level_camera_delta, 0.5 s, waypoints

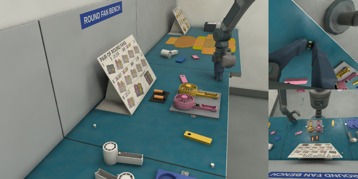R 476 582 1228, 1 98 -20, 3 -20 -98, 22. Base. Camera 594, -1 46 89, 100 3 0

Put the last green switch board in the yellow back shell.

R501501500494500501494 B500500500
